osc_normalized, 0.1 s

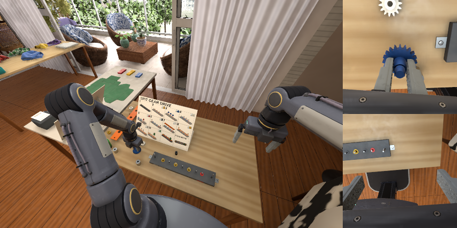R 412 -169 1159, 0 0 -100, 0 -100 0, 110. L 370 387 859, 0 -3 -100, -11 -99 3, 19. Base. Camera 49 30 1598, 66 24 -71, 35 -94 0

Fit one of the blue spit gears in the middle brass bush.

[0.000, 0.000, 0.000, 0.000, 0.000, 0.000, -1.00, 0.004, -0.132, 0.049, -0.020, 0.005, -0.001, 1.00, 0.000, 0.000, 0.000]
